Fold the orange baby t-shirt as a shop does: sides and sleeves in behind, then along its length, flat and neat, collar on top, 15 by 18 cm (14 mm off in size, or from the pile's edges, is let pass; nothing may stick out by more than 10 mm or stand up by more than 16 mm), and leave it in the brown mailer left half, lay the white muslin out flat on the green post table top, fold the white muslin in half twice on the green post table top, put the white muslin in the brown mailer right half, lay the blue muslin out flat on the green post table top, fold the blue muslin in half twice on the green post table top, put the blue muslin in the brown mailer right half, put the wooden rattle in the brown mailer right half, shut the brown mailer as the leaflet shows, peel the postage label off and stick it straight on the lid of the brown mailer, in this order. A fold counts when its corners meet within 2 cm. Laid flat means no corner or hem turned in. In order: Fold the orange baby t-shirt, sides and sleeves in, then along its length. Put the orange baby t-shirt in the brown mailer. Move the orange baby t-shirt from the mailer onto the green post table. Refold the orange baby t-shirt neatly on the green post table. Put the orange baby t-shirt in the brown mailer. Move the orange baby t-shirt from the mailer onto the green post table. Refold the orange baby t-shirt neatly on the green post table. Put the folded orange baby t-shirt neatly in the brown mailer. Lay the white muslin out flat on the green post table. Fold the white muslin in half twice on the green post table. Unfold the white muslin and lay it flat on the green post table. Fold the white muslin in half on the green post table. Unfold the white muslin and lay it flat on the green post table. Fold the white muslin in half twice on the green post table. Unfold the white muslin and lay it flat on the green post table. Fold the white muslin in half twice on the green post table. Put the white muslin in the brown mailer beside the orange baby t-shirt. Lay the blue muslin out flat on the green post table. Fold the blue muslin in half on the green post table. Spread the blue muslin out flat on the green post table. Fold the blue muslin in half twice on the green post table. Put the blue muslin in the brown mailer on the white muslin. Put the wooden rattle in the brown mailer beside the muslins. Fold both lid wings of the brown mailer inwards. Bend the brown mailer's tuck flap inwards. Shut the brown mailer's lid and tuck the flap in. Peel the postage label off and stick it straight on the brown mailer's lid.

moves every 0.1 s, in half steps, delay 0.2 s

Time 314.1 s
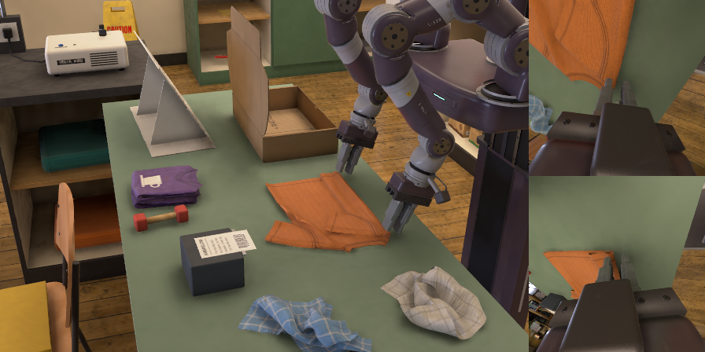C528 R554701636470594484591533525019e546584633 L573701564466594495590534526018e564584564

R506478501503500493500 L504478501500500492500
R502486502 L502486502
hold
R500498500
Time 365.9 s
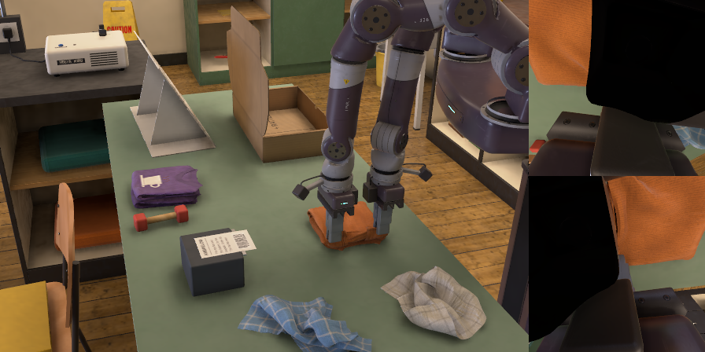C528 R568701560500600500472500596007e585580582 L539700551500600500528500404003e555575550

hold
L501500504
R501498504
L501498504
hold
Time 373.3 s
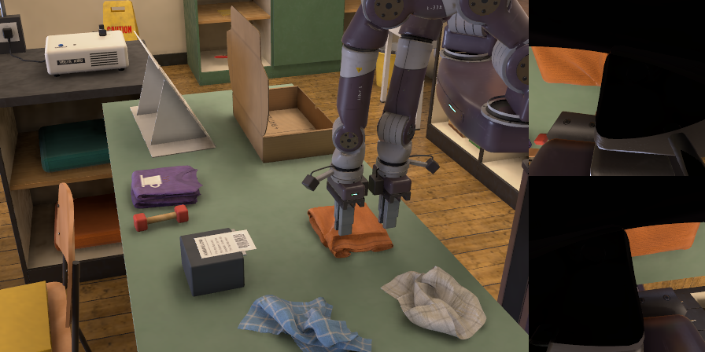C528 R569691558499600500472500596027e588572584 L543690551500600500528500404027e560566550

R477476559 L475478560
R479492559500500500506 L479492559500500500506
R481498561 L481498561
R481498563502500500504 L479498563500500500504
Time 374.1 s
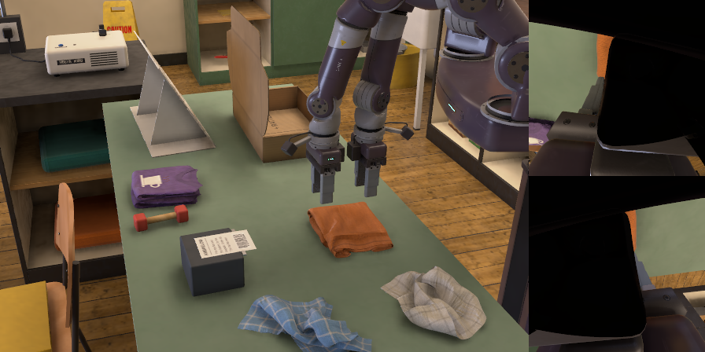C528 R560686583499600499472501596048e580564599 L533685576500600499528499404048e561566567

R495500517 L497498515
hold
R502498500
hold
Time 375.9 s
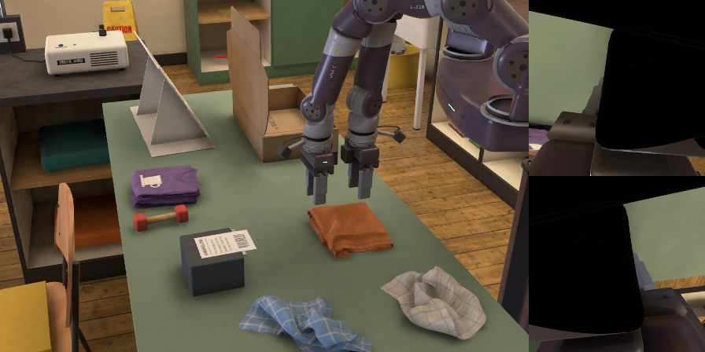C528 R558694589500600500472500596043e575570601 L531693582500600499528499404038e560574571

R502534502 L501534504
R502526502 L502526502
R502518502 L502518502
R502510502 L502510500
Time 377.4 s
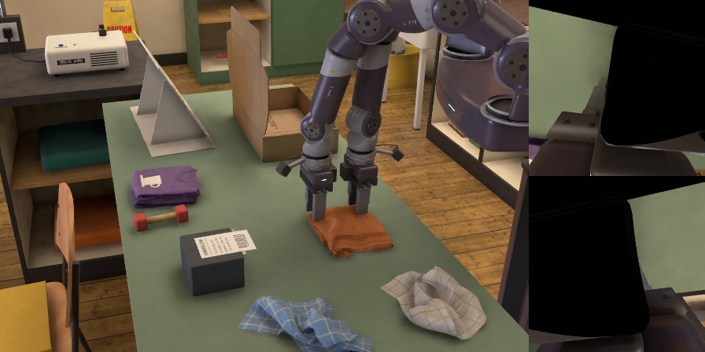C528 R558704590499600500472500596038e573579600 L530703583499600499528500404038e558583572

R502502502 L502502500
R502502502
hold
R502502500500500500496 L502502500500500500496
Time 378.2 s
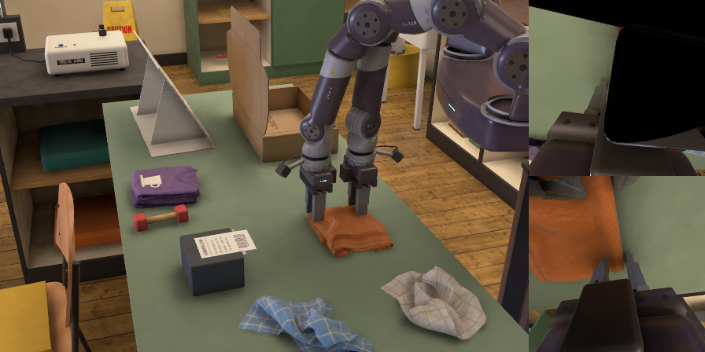C528 R558705589499600500472500596030e573580600 L531703582500600500528500404030e558583572

R502502500 L504502497
R502502500500500500495 L504502497500500500496
R504502497 L504502497
R504502497500500500496 L504504497500500500496
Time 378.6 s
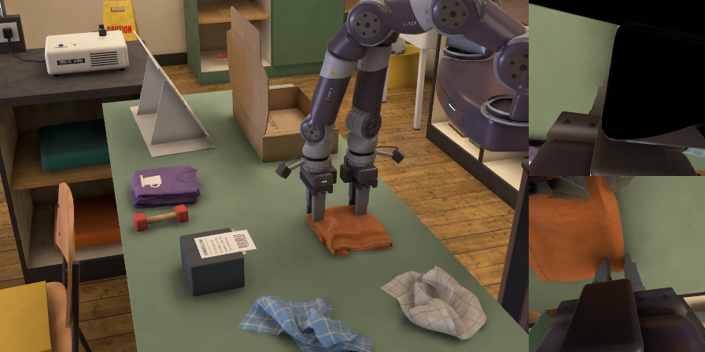C528 R558705589499600500472500596022e573580599 L531703582500600500529500404022e557583571

R504504497 L503504495
R504504497502500500495 L503502495500500500495
hold
R502502500500500500495 L504504497500502500495
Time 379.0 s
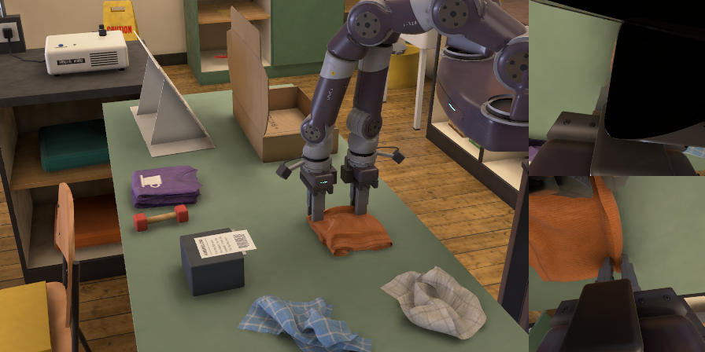C528 R558705588499600500472500596015e573580599 L531703581500600500529500404014e557583571

R502502498 L504504497
R504504497500500500497 L506502497500500500497
R504502497 L505502495
R504502497500500500495
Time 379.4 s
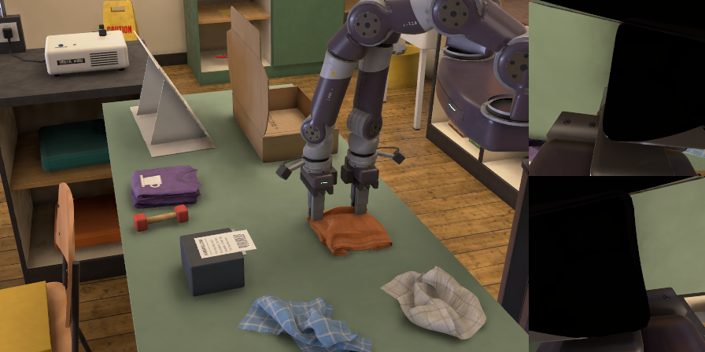C528 R558705588499600500472500596010e574580598 L531703581500600500528500404007e557583571

R504504497500500500495 L503504495
R504502497 L505504495
R503502495 L505502495
hold
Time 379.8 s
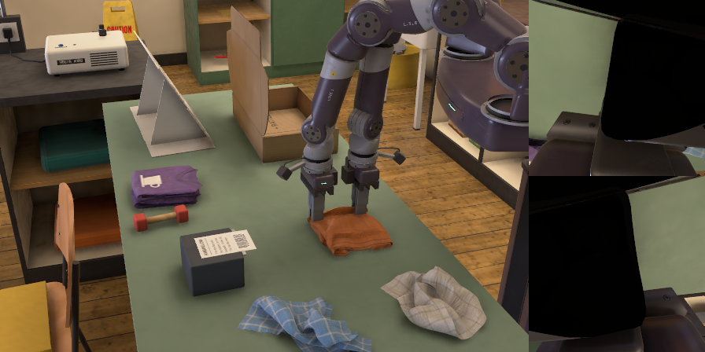C528 R559705587499600499472500596007e574580598 L531704580500600500529500404007e557583570

L503504495
hold
hold
L504502499
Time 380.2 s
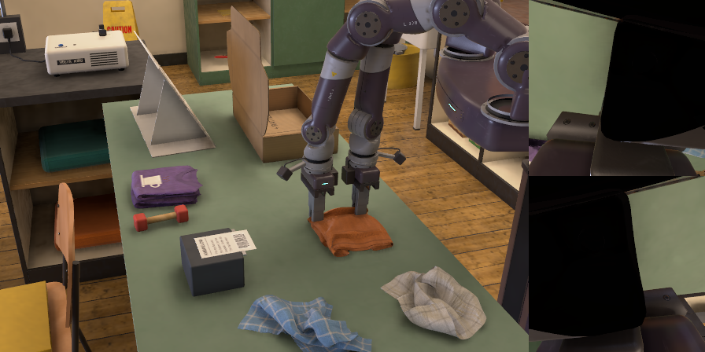C528 R559705587499600499472500596007e574580598 L531703580500600500529500404007e557583570

R502500500 L504500499
L504500497
R504498499 L504500497
L504498497
R502498500 L504498499
hold
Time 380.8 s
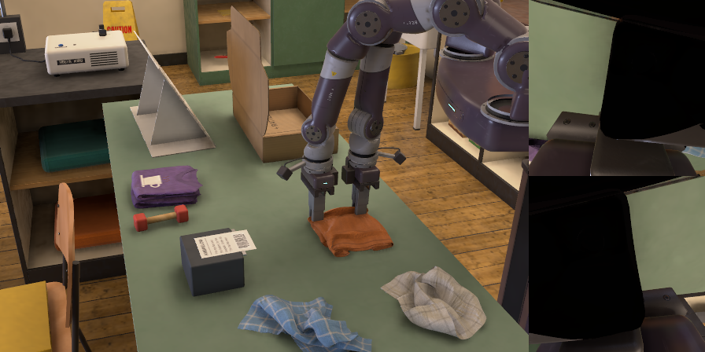C528 R559704587499600499472500596007e574580598 L531703580500600500529500404006e557582570

hold
hold
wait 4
R504488497 L504488497
R505474495 L503474493
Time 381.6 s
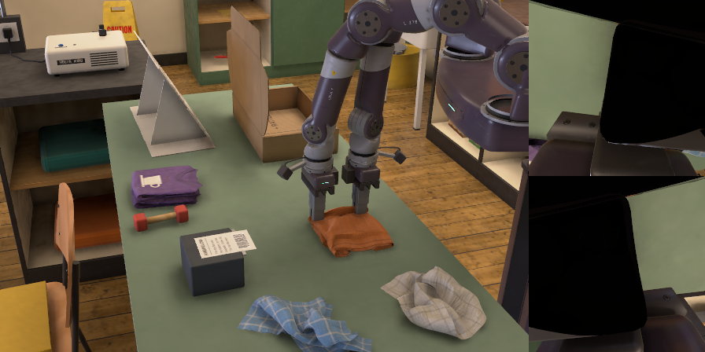C528 R559704587499600500472500596007e574579598 L531703580500600500528500404006e557582570

R504462491 L502462491
R504452491 L504452491
R506444487 L504444489
R507440482 L505440485
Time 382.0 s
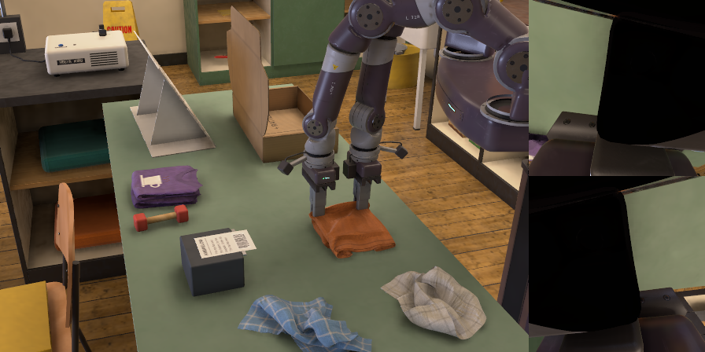C528 R559698585499600499472500596007e577572598 L532697578500600500528500404006e559575568

R508438480 L506438480
R510438476 L508436478
R509438474 L508436476
R510438476 L508438476
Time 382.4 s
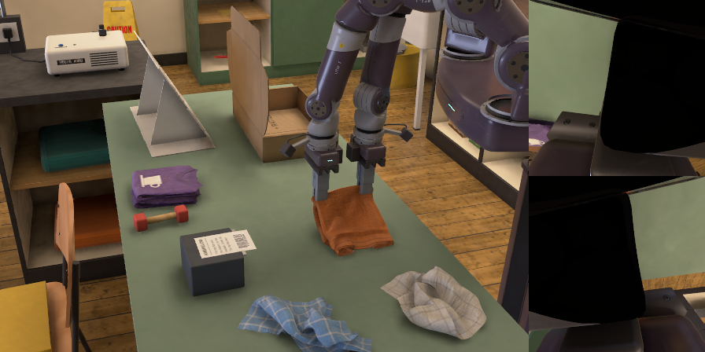C528 R561684581499600499472500596007e582561598 L533683574499600500528500404006e563562564

R509442482 L506442480
R504444489502496498500 L506444487500496500500
R502448500502486498500 L505446493500486500500
R498450511500476500500 L505448495500476498500
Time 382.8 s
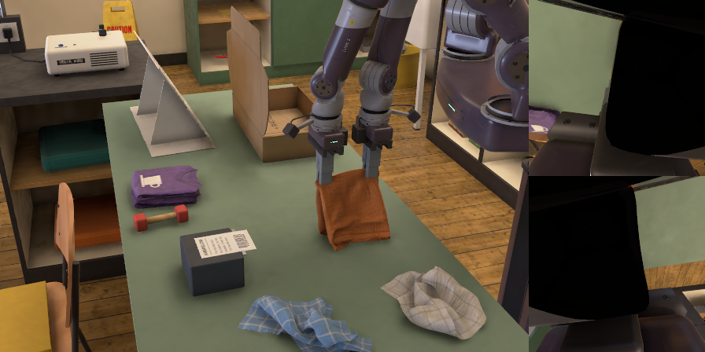C528 R562671576499600500471500596007e587551600 L535670569499600500529500404006e568551560

R495452519500472500500 L503450495498472498500
R492452524500470500500 L504452497498470500500
R491456528500470500500 L504456499500470500500
R491464530502470500500 L506462499500470500500
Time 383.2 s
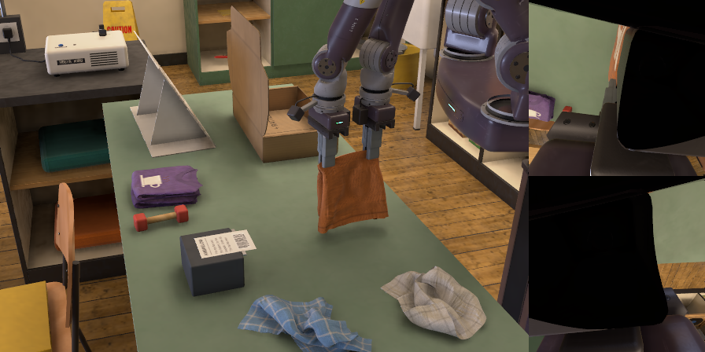C528 R561660579499600499455500589007e591543605 L535659568499600500546500411006e574543558

R491470526502470500500 L506468499500470500500
R488474525502472500500 L506474501500472498500
R488478525502472500500 L507480505500472498500
R490482524500470500500 L507482507500470500500
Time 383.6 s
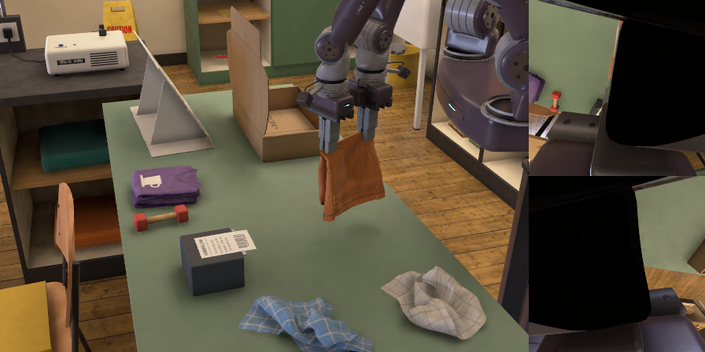C528 R558652585499600499435500576007e592539611 L536651567499600500565500424006e578539556

R490484524500470500500 L508482509498470500500
R486484525500470500500 L510484510498470500500
R486486525502470500500 L510486512500472500500
R486486525502472500500 L513486514500472500500
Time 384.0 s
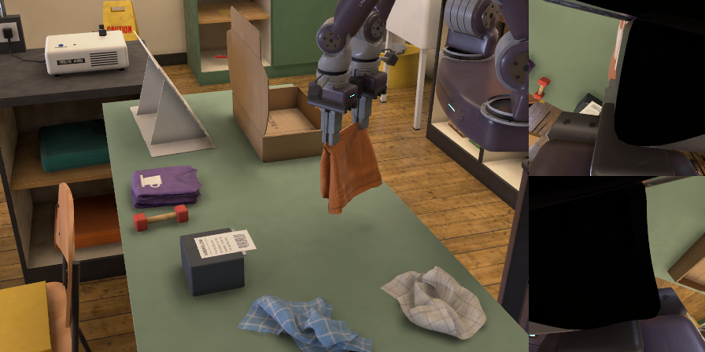C528 R556648590499600499420500560007e592537615 L538647569500600499581500441006e580536557

R484486525500472500500 L513488514500470500500
R484488525500470502500 L511488516500470500500
R484490525500470502500 L511488516500472500500
R486488525500470500500 L513488516500472500500
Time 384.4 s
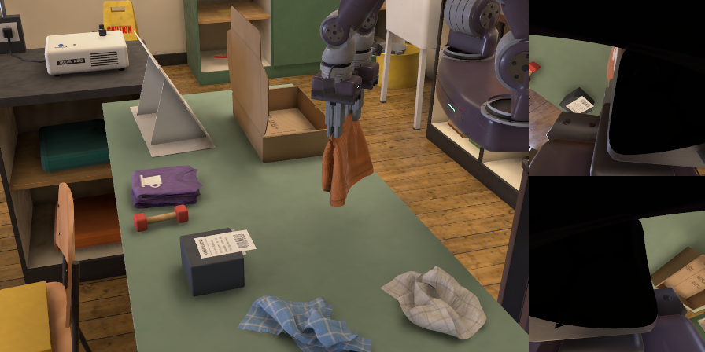C528 R552645596500600499408500540006e592535618 L540645572500600499592500461006e583535558

R484488525502470500500 L513488516500472500500
R484488523502472502500 L513488516500472500500
R486488521500474502500 L512488512500472500500
R490490520500476500500 L510490510500476500500
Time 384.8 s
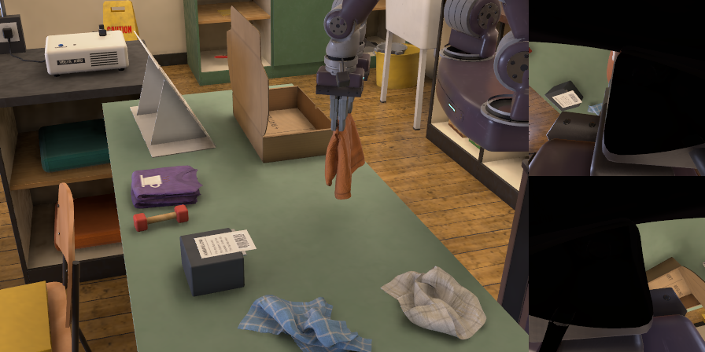C528 R548643602500600500402500518006e591535621 L542642575499600499598501482006e585533559

R493492516500480500500 L508492509500482500500
R494494511500486500500 L507494507502486500500
R497494507 L505496503
R500496502502498502500 L502498500500498500500
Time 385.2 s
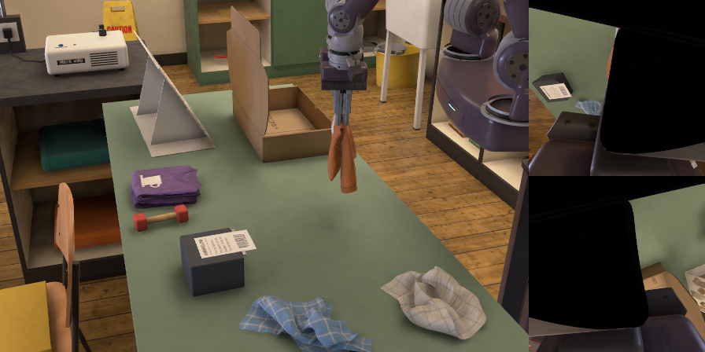C528 R545641605500600499400500501006e590534623 L544641578499600499600501499006e587532560

L502498500
hold
hold
hold
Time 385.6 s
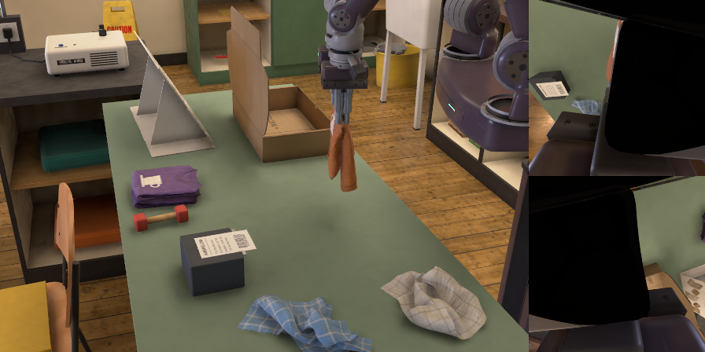C528 R545641606499600500400499499006e591534623 L544640578500600500600500501006e587532560

hold
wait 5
B500498501
B500492503
B501484505
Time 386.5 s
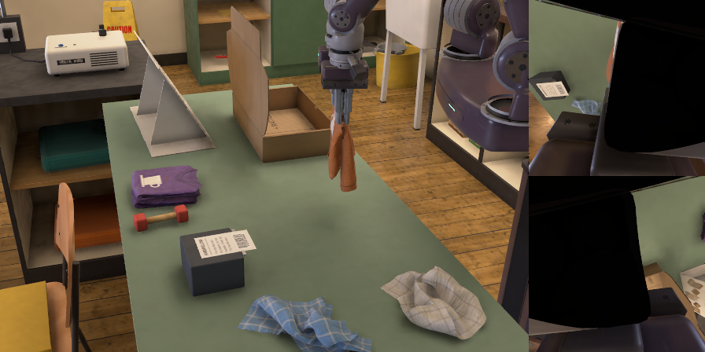C528 R545641606499600500400499499006e591534623 L544640578500600500600500501006e587532560

B502476508
R502500510 B502468510
B502460513
B503454515
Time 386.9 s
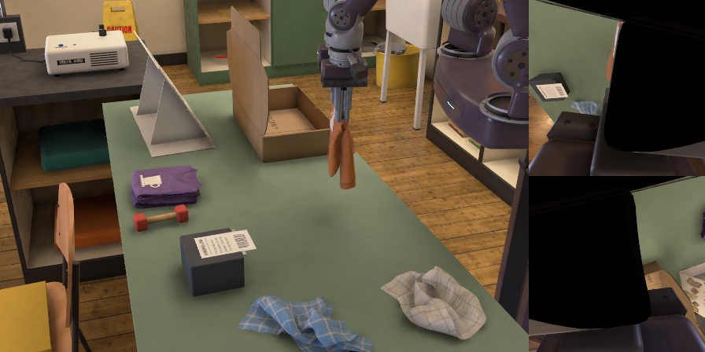C528 R544641612499600501400499497006e589534632 L544640584500600500600500503006e587532569

B504449517
B504444519
B504439520
B504435521
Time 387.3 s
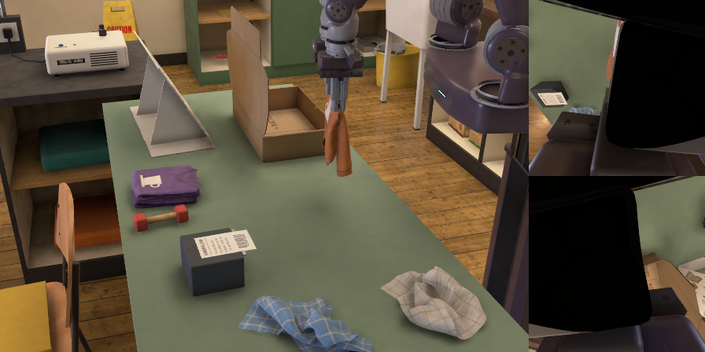C528 R542641629499600500400499493006e586534652 L544640601500600500600500508006e587532589

B505433522
B505431523
B505431523
B505431523
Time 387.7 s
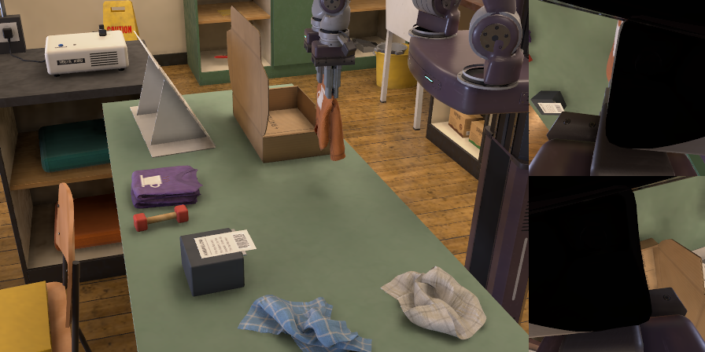C528 R538641651499600500401499486006e580534678 L541640624500600500599500514006e586532615

B505432522
B504435521
B504438520
B504442519
